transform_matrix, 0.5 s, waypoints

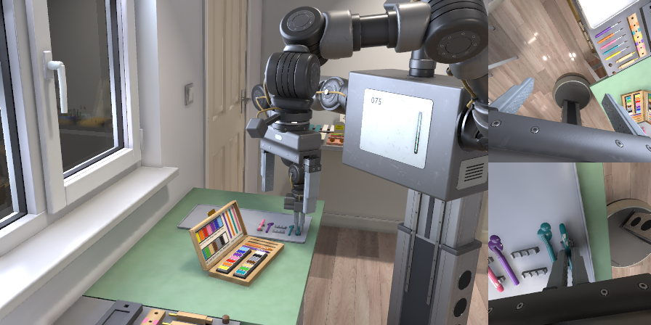R 52 -447 25, 0 0 -100, -69 72 0, 8. L 598 178 457, 0 0 -100, 0 -100 0, 110. Base. Camera 1089 809 756, -51 -81 -29, -85 53 2
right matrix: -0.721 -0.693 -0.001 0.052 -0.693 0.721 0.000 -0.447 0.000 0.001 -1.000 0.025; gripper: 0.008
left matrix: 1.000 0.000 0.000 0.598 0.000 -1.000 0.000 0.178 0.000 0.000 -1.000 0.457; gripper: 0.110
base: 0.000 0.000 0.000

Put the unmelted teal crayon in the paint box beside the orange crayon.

right matrix: -0.624 -0.781 -0.001 0.071 -0.781 0.624 0.001 -0.443 0.000 0.001 -1.000 0.062; gripper: 0.006
left matrix: 1.000 0.000 0.000 0.598 0.000 -1.000 0.000 0.177 0.000 0.000 -1.000 0.457
